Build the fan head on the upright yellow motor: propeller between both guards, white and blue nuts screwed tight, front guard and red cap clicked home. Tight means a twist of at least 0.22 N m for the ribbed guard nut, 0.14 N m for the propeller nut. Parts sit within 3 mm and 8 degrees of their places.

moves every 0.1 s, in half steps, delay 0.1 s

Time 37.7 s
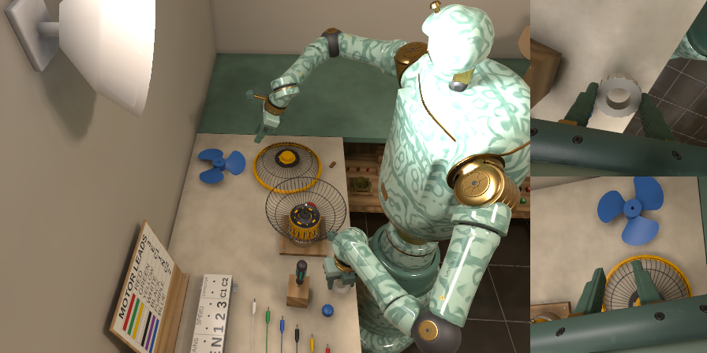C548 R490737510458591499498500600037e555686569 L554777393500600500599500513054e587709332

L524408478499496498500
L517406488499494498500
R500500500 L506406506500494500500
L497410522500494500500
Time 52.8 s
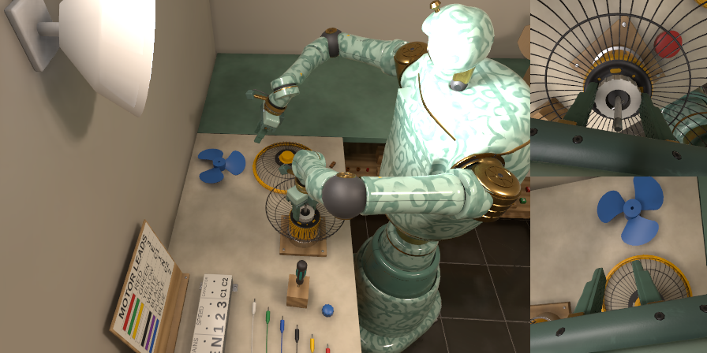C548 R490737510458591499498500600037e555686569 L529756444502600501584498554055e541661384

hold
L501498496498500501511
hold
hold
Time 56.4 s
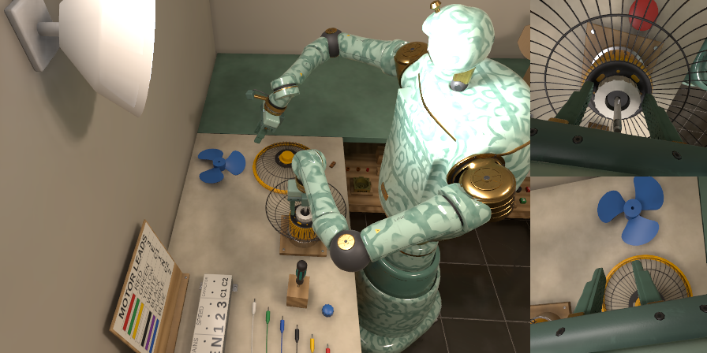C548 R489737510458591499498500600037e555686569 L529756443501600500600499505066e548698374

L501500502500392500500e517542507
L501498502500418500500
L503500501500460500500
hold
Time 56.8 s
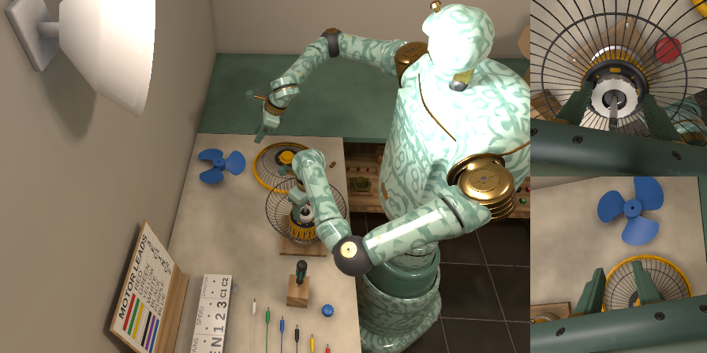C548 R489737510458591499498500600037e555686569 L529756444501600501570498572066e551706375

hold
L502498499500502500485
hold
L509498508
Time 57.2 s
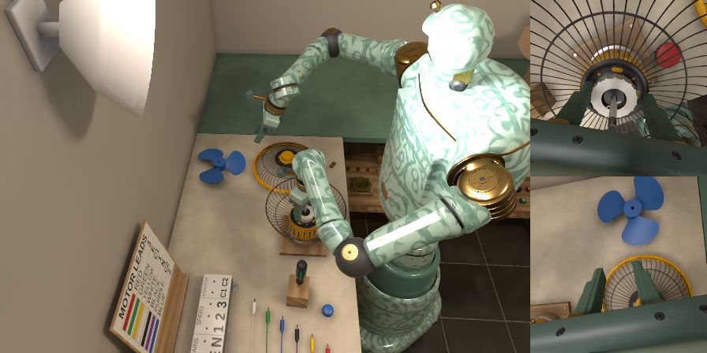C548 R489737510458591499498500600037e555686569 L528757443501600500566499575055e552707375

hold
L508498506502526499496
L506498506501570497500
L506498506499600498500
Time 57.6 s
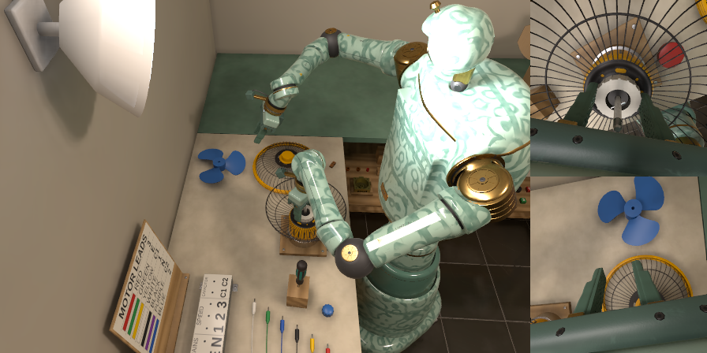C548 R489737510458591499498500600037e555686569 L529756443501600501571499570055e551707375

L506500505499610498500
L506500505501612497500e480454496
L503500503501612497500
L503500503499612498500
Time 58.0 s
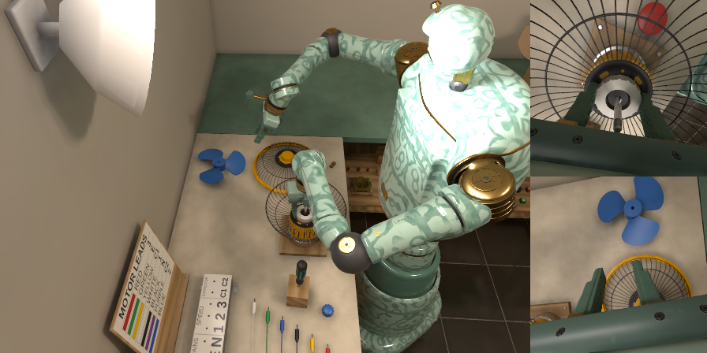C548 R490737510458591499498500600037e555686569 L529757443501600500599499489055e547696374

L501498502499610498500
L501498502499610498500
L499498503500610500500
L496498501500610500500
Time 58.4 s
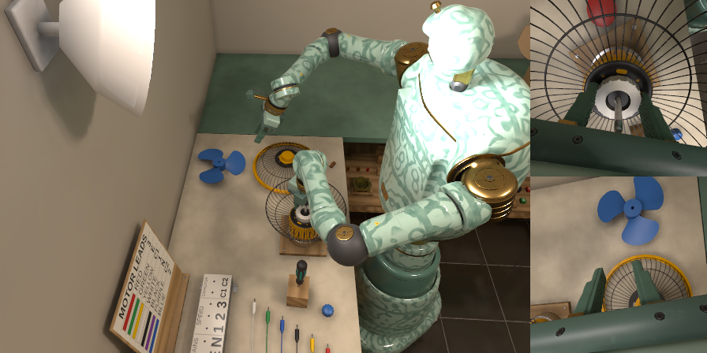C548 R490737510458591499498500600037e555686569 L530757443501600500560499420054e544689374

L495498504501612497500
L495498504499612498500
L493498504500612500500
L494498506501610502500
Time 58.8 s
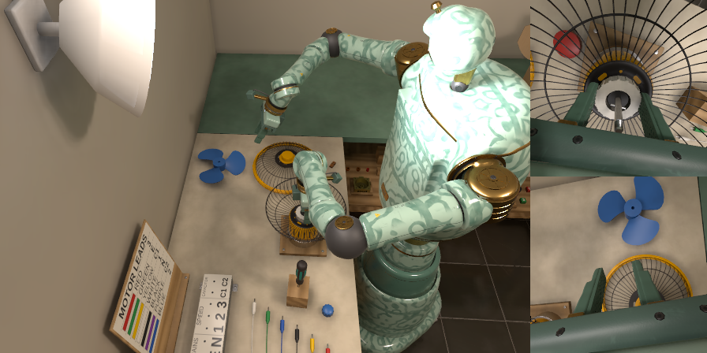C548 R490737510458591499498500600037e555686569 L530757443502600500482501402054e543682375

L494498506501610502500e496482508
L494498508503612501500e497484505
L495498510502612499500e496476508
L497498509502610499500e495474512
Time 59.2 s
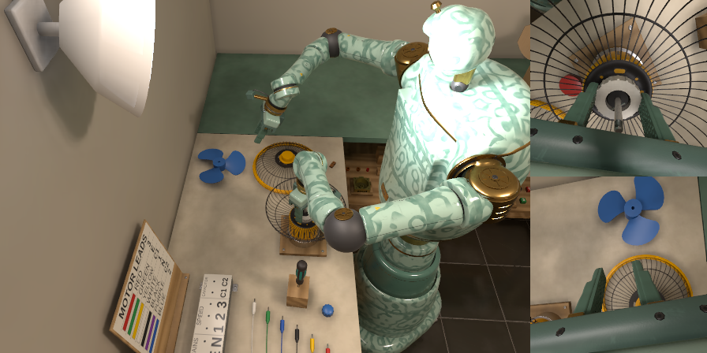C548 R490737510458591499498500600037e555686569 L530757442501600500416501446054e542677376

L497498509502610499500e497476509
L499498509502612499500
L499498509502612499500
L499498509501610497500
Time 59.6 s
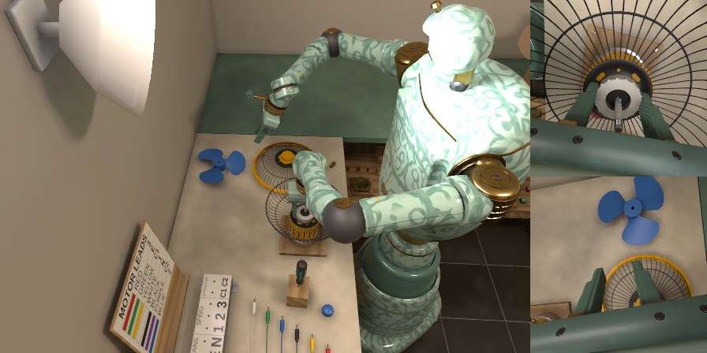C548 R489737510458591499498500600037e555686569 L529757442500600500403500525054e541672378

L501498508501612497500
L501498508501612497500
L502498506501612497500
L502498506499610498500
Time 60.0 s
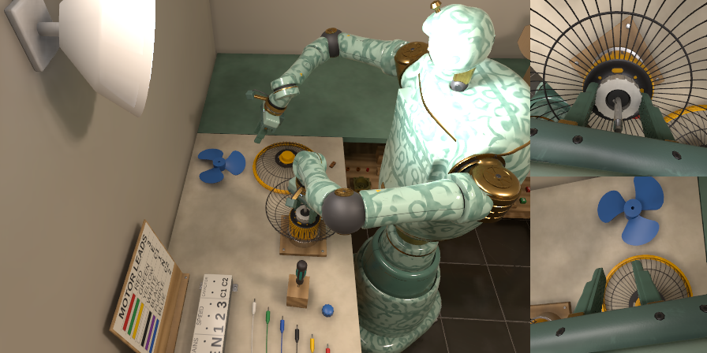C548 R489737510458591499498500600037e555686569 L529757443500600501453499588054e541667380

L502498506499610496500
L503498503499612496500
L503498503499610498500
L503498501499610498500
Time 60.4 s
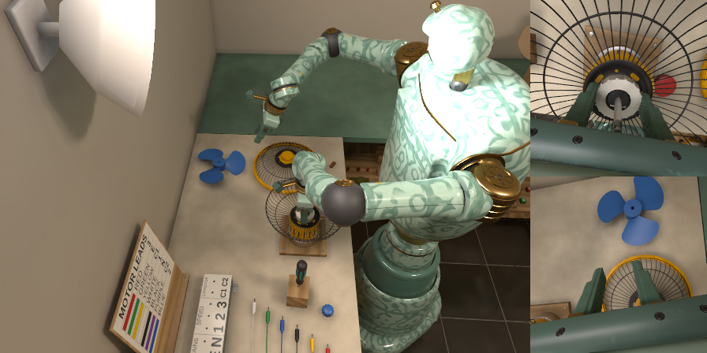C548 R489737510458591499498500600037e555686569 L529757443501600501523499597054e541664382

L503496501497610499500
L500496500497584499500
L500496500500542500500
hold
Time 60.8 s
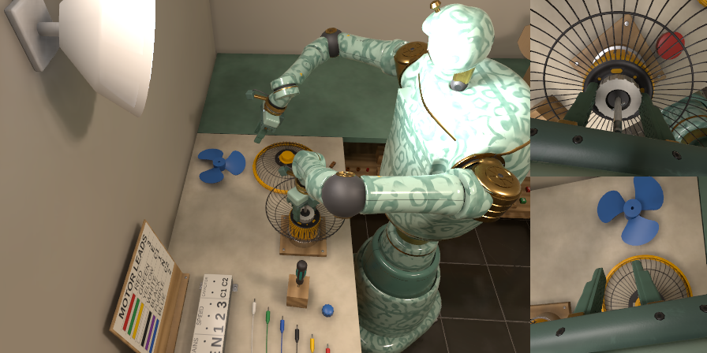C548 R490737510458591499498500600037e555686569 L529757444502600501584498555055e541661384

hold
L499498498498504501517
hold
hold
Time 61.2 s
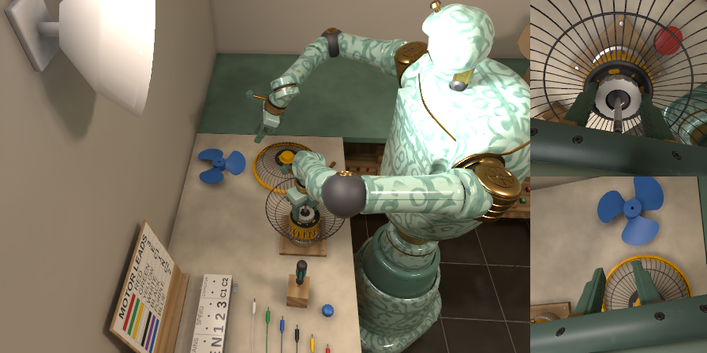C548 R490737510458591499498500600037e555686569 L529757444501600501585498553063e541661385

L502498499
hold
hold
hold
R494488502 L502490499500498500500
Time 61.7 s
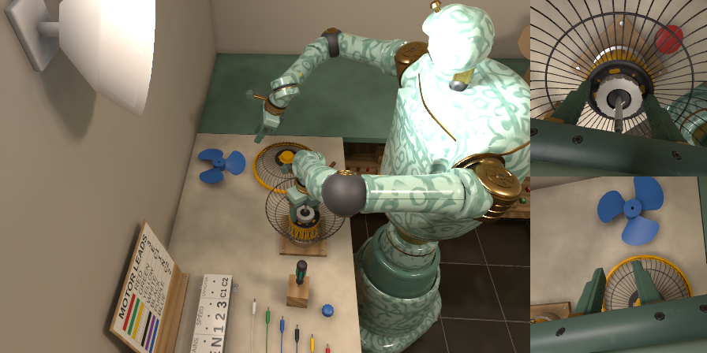C548 R489737510458591499498500600037e555686569 L529757444501600501586499551072e541661385

R487476506 L501474497500494500500
R475460506 L500452494501484502500
R459446505 L498434488499474504500
R449444497 L495420477500460506500
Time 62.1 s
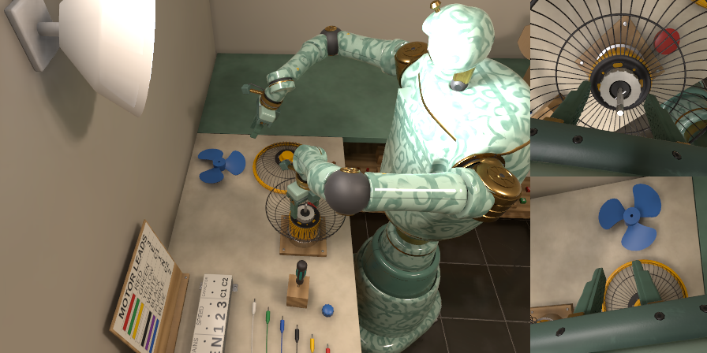C548 R484729511458591499498500600037e553682568 L529747442499600500579500561072e542654382

R448452494 L494414468501448510500
R458470494 L494420460501442510500
R475486495 L492426456503438510500
R489494497 L494432456504436511500
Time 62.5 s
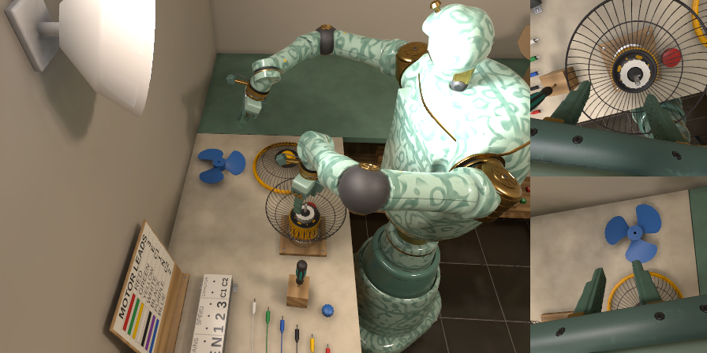C548 R475722510458591499498500600037e548679564 L527732435493600500552504585072e546645375

L494438456506436511500
L492444454506436511500
L492446454508438512500
L494448454508438512500
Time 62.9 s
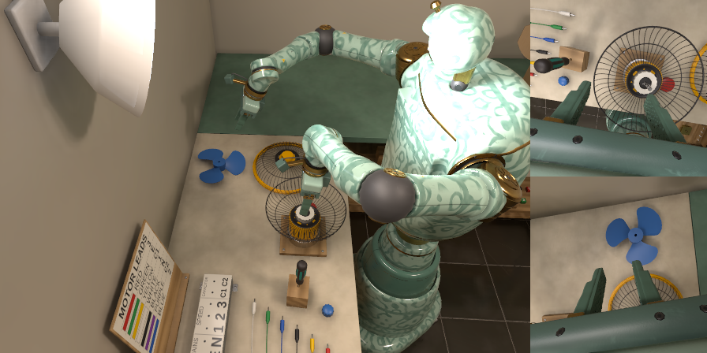C548 R475722510458591499498500600037e547679563 L526719425485599499506502600072e553637364

L493450452510438512500
L491452452510438512500
R500500500 L493454452512438513500
L492452450512438513500
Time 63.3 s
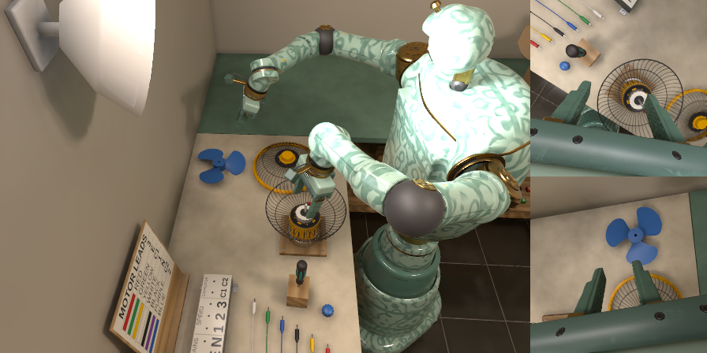C548 R474722510458591499498500600037e547679563 L523707413476597498455491589072e564632351

L492452448514438512500
L492454448515440514500
L491454446517440514500
L492452442517440514500
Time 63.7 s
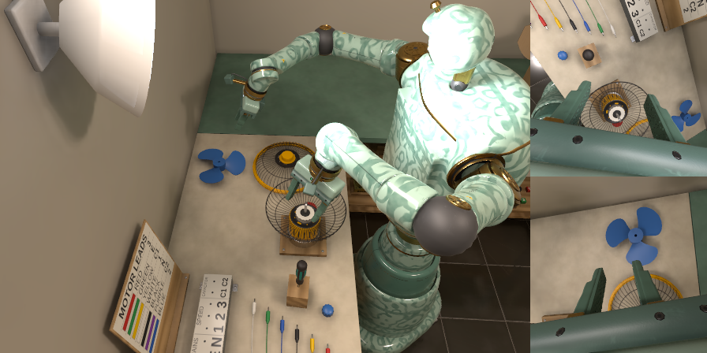C548 R474722510458591499498500600037e547679563 L521697402469595496422477558072e573631342

L491450438519440513500
L489450432519442513500
L488450428519444513500
L488454428519450513500
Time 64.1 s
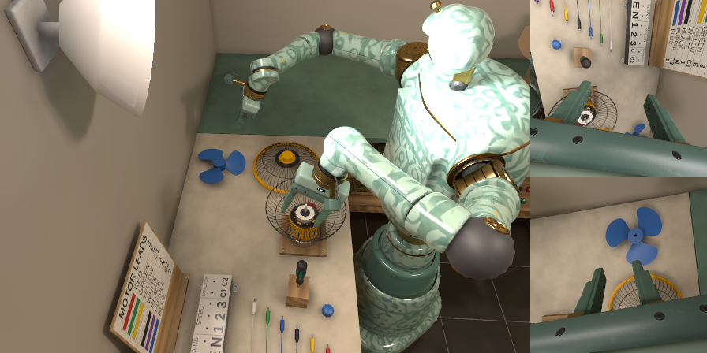C548 R474722510458591499498500600037e547679563 L519686387462592495408463514072e584633333

L490462436516460510500
L491476452509472508500
L493486471504484505500
L498494488
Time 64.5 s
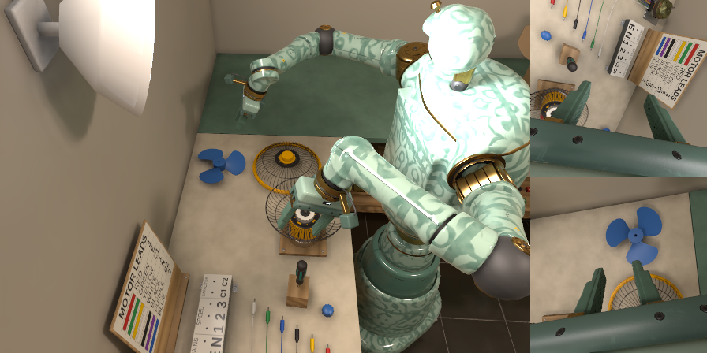C548 R474722510458591499498500600037e547679563 L517680376458591494410458490072e590635328

L501498496500498500500
hold
hold
L501500502
R500506500e498502501 L501506502e495514497
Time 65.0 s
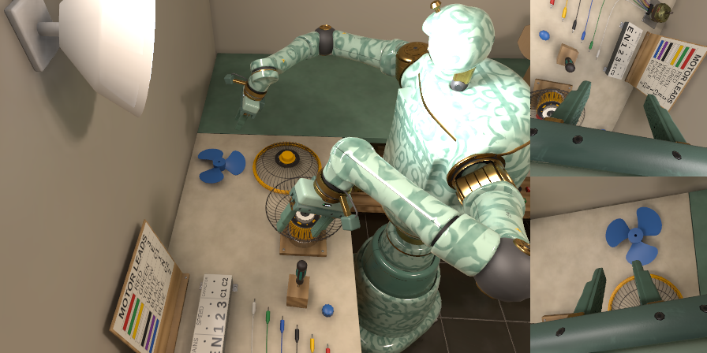C548 R474722510458591499498500600037e547679563 L517680376458591493410458489072e590635328

R500520500e496514501 L501518502e490534495
R500532500502500499500e494532502 L498532501e487550494
R500542500e494544502 L498542501e487560492
R500552500e495550504 L498552501e484564490
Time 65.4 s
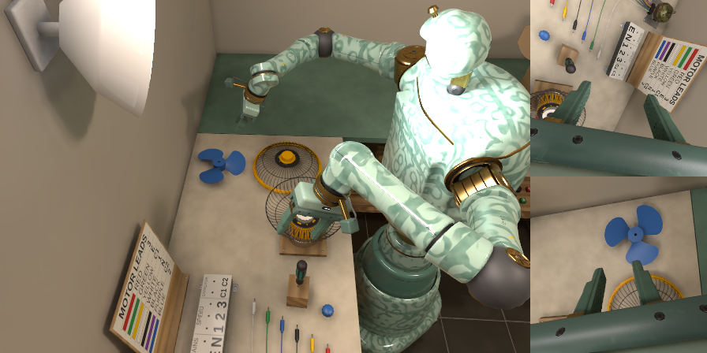C548 R474726510458591499498500600037e547683563 L517684376458591493410458489072e589642327

R500550500e495548504 L500550500e487560492
R502542499e495544504 L500542500501500497500e489554493
R502538499e495542504 L501538502e490550495
R500534500e493540504 L501536502500500500500e490548495
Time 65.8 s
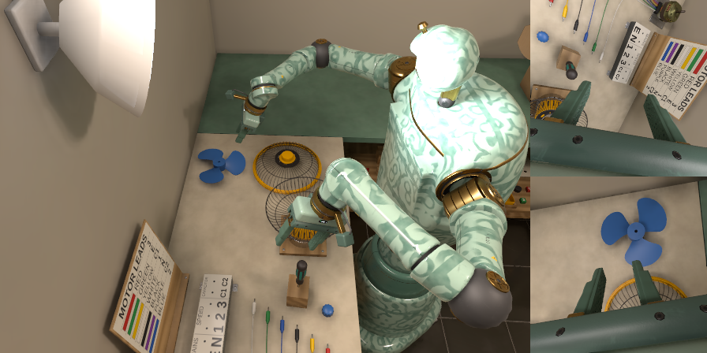C548 R474738510458591500498499600037e545696564 L516696376459591494410458489072e585658325

R501540502e493544504 L500542500e489552493
R501540502e493544504 L502540499e489552493
R500538500e493542504 L502538499e490550495
R502536499e491542505 L501538502e490550495
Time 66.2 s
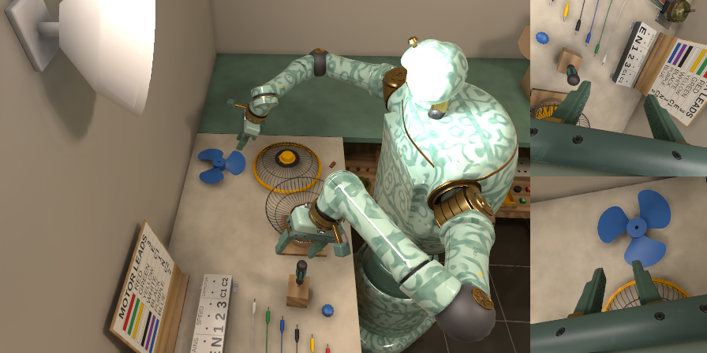C548 R474747510458591500498499600037e544705565 L516705376459591493410458489072e583669324

R502540499e491546505 L501540502e488554495
R500542500e491548505 L502540499e487556494
R500542500e491548505 L502542499e487558494
R503538501e492546507 L503540501e486556494
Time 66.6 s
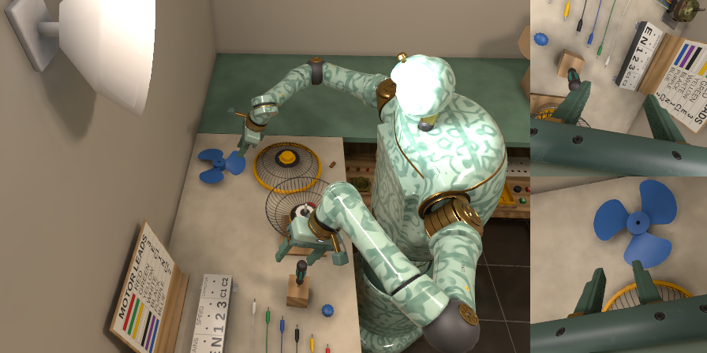C548 R474755510458591500498499600037e543713566 L516713376459591493410458489072e581678323

R502530499e492544507 L503532501e484554495
R502516499e493532504 L503518501e488542495
Le493520498
hold
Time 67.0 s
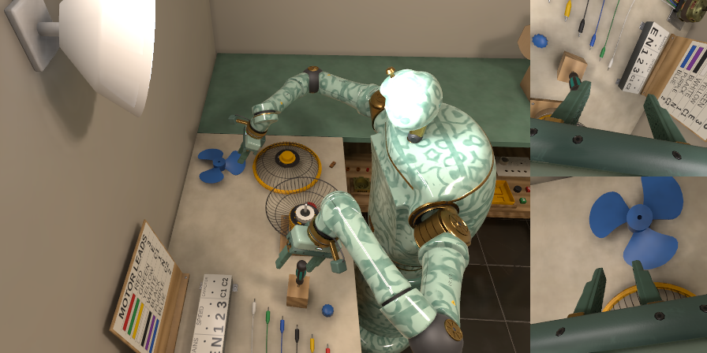C548 R474762510458591500498499600037e541722567 L516720376459591493410458489072e577689322

hold
L502502499500500500500
R500502500
hold
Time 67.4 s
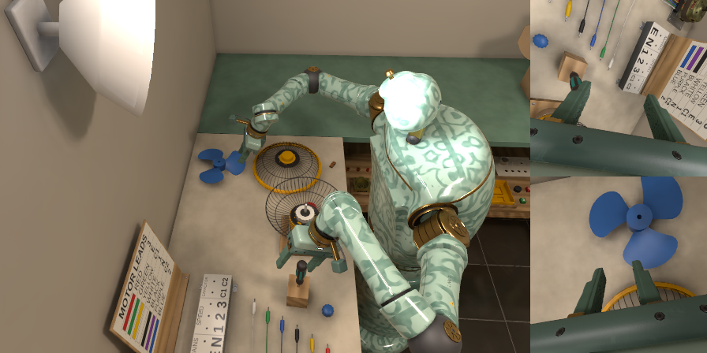C548 R474762510458591500498499600037e541722567 L517719376458591493410458489072e577689322

R497496503499498498500
R490492509502496493509
R476494518506488486500
R462500527507480477517
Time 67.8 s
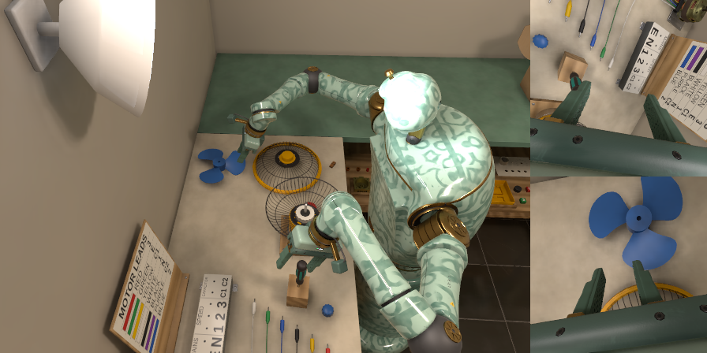C548 R473761511460592499496499600046e540721567 L517719376458591493410458489072e578689322

R450512535509472468500
R443524539509468462500
R446530536507468464500
R455532529505474471500
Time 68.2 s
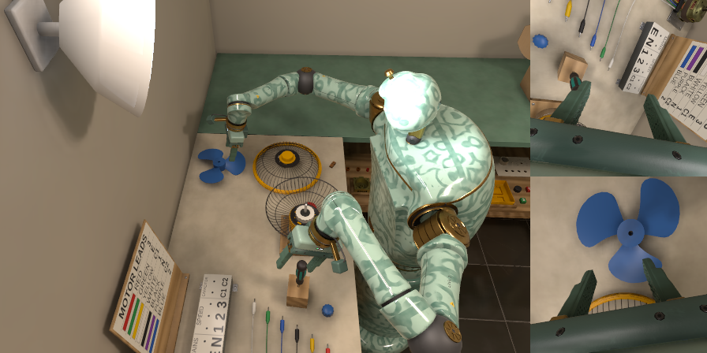C548 R463763518483599499476497597063e532717559 L517719376458591493410458489072e578689322

R471526522504482480500
R485520513503490489500
R494510506
R499502503500498500500
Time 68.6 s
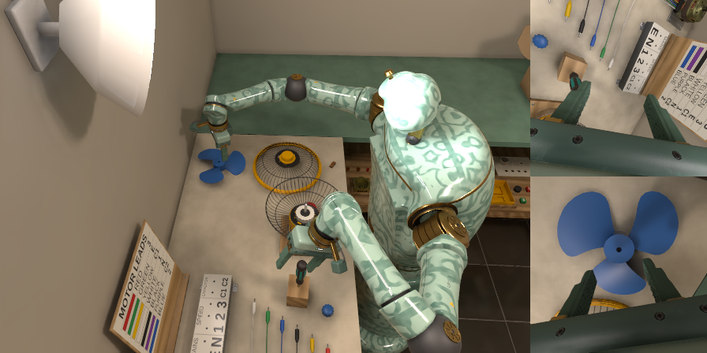C548 R456769522500600499462501592063e524716546 L517720376458591493410458489072e577689322

R500500500
hold
hold
R498506501
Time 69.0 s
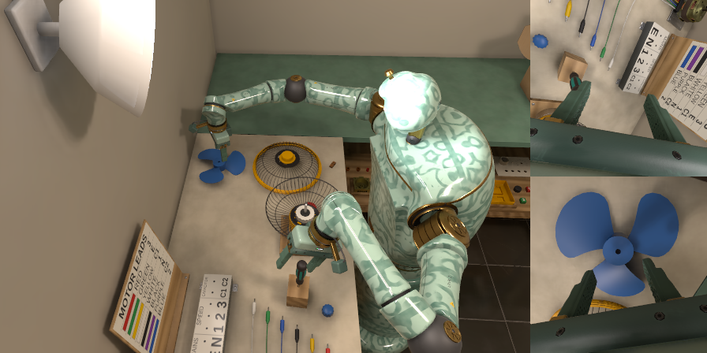C548 R456769522500600499461501592063e524716546 L517720376458591493410458489072e578689322

R496516499
R495532497
R495544497
R497544499
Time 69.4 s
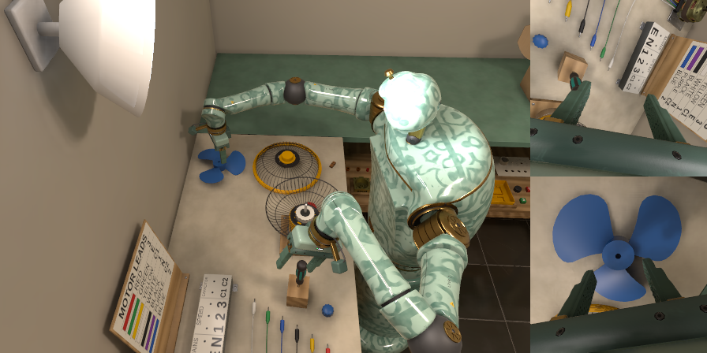C548 R455775522500600499461501592063e524719544 L517720376458591493410458489072e578689322

R500536500
R500522500
R502512499
R502504499
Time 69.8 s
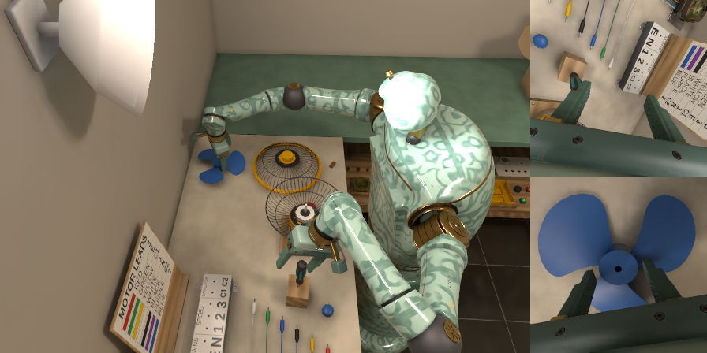C548 R454781522500600499461501592063e524722543 L517720376458591493410458489072e578689322

hold
hold
R500500500500502500460
R500500500500502500460
R501498502500500500460
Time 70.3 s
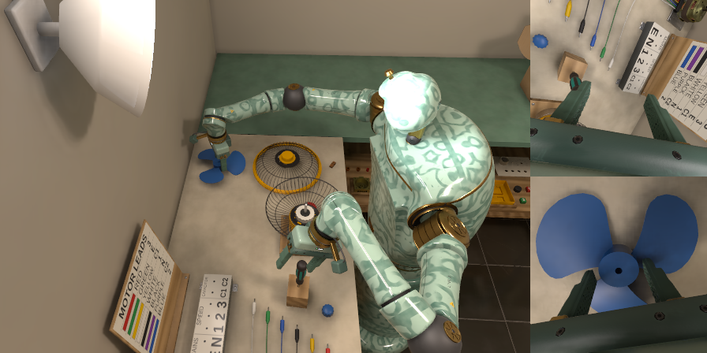C548 R454782522500600499462501592063e524722543 L517720376458591493410458489072e578689322

R503498501500500500490
R502498499500500500490
R502498499500500500490
R500498500
hold
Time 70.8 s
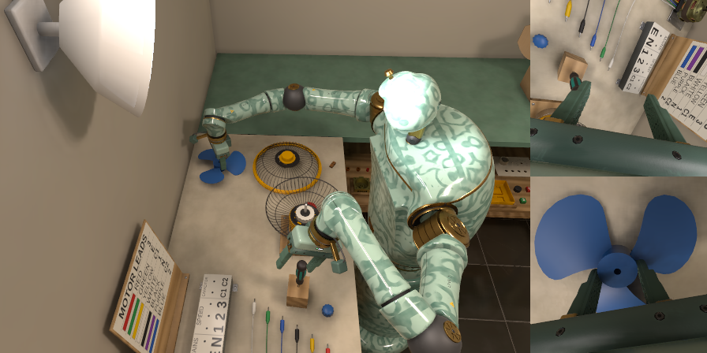C548 R454782522500600499462501592047e524722543 L517720376458591493410458489072e578689322

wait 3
R502488499
R504472499
R507448496
R512430490
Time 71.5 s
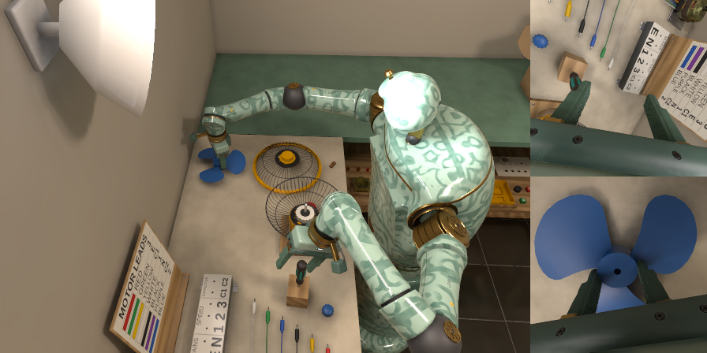C548 R455780522500600499462501592047e524721543 L517720376458591493410458489072e578689322

R521414481
R531408471
R540412462
R550422453
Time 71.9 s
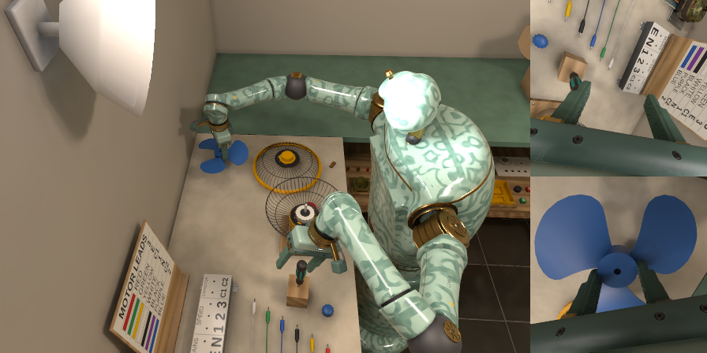C548 R460760517500600500462500592047e526710549 L517720376458591493410458489072e578689322

R558432446
R565440440
R567446434
R571454433
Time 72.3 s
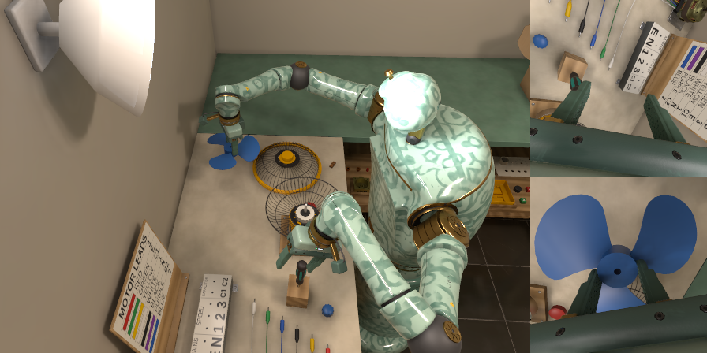C548 R472746505500600500462500592047e527703551 L517720376458591493410458489072e577689322

R574460430
R576464428e493496485
R576470428
R577476427
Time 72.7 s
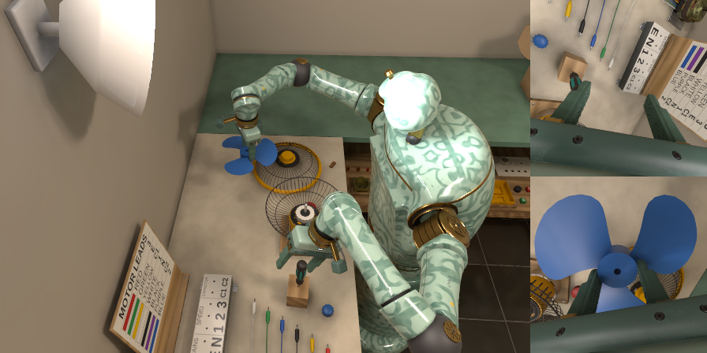C548 R488738490500600500462500592047e526701548 L517719376458591493410458489072e578689322

R577480425
R577482425
R579484425
R579488425
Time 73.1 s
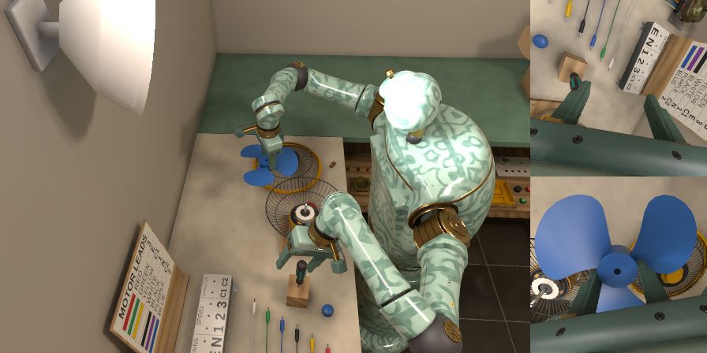C548 R502734476500600500462500592047e523701542 L517720376458591493410458489072e578689322

R579490425498500501500
R579494425
R579498426e481516422
R577502427
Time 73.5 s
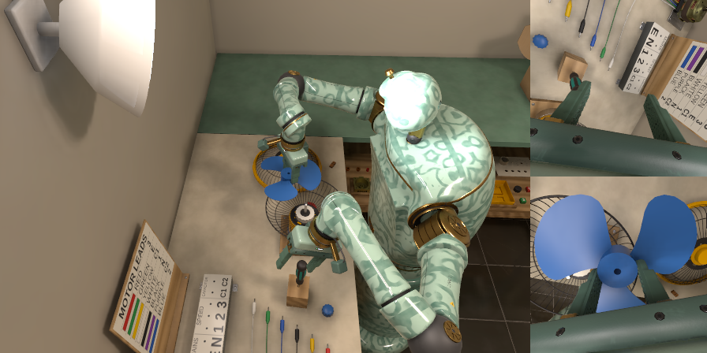C548 R521732458499600500462499592047e518702524 L517720376458591493410458489072e578689322

R569506434
R560506443
R542508461
R526506477
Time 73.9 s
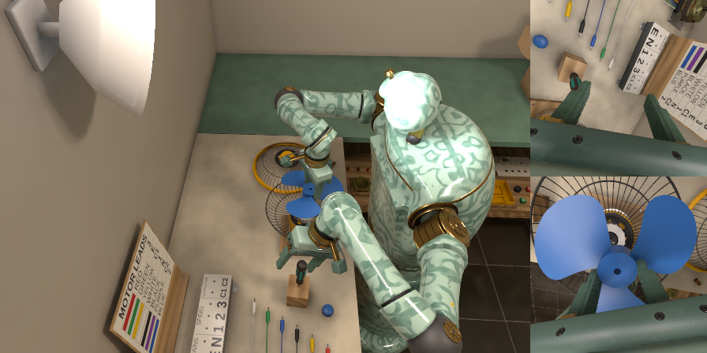C548 R535734444499600501462499592047e517704509 L517720376458591493410458489072e578689322

R512504490497500499500
hold
hold
hold
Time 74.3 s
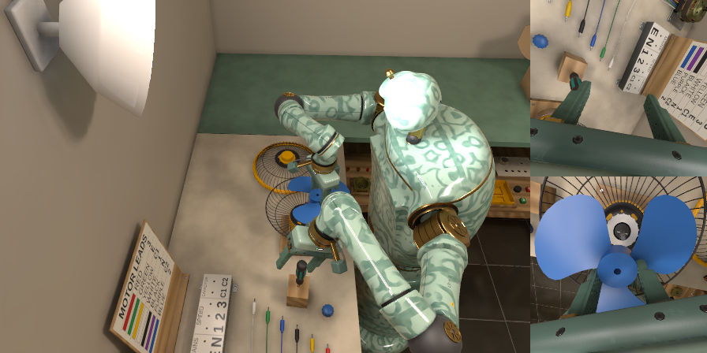C548 R538735442500600500462500592047e517705507 L517720376458591493410458489072e578689322

R496498501
R488500502
R475502502
R469506501500502500500
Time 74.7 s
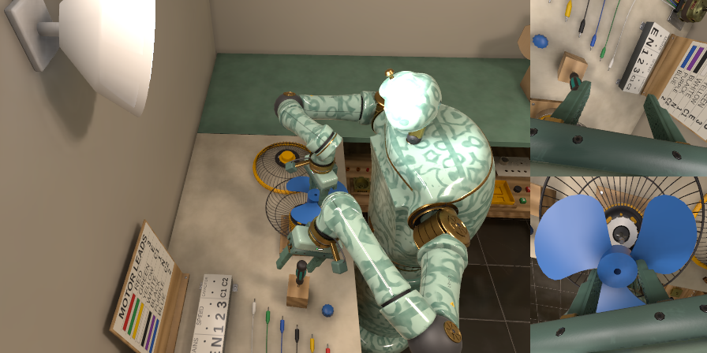C548 R536735443500600500462500592047e517705508 L517720376458591493410458489072e578689322

R472508503
R480512502501502502500
R492514501
R500514500
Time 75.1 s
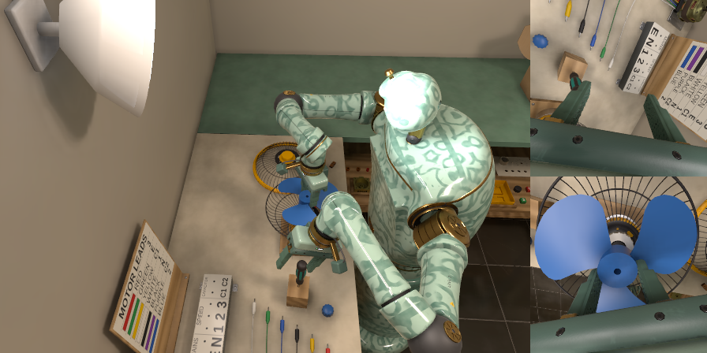C548 R530738443500600500463500593047e517706510 L517720376458591493410458489072e578689322

R502510499
R500506500
R500502500
hold
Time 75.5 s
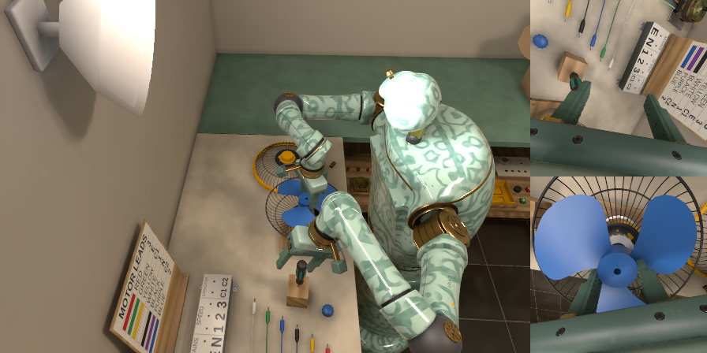C548 R530739443500600500463500593047e517707510 L517720376458591493410458489072e578689322

hold
R502500499
R502504499
R503508501
R503510501
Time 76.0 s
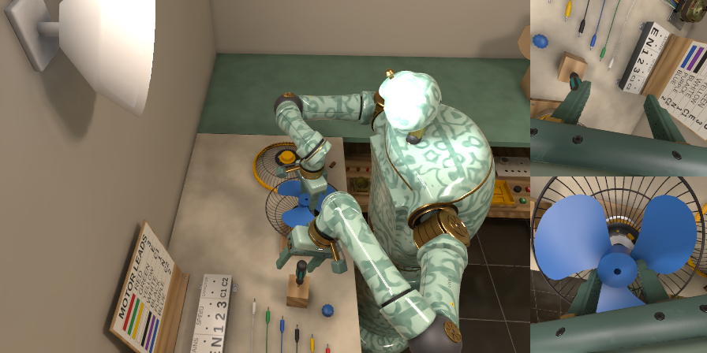C548 R530740443500600500463500593047e517707510 L517720376458591493410458489072e578689322

R502510499
R502510499
R502512499
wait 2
R500506500
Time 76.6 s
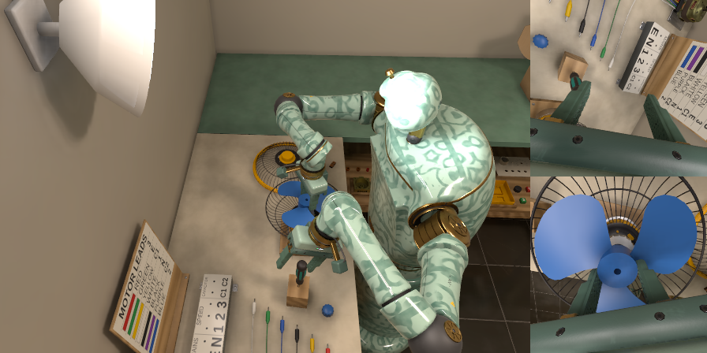C548 R530741443499600500463500593047e517708511 L517720376458591493410458489072e578689322

R500502500
hold
R499502498
R501502497
hold
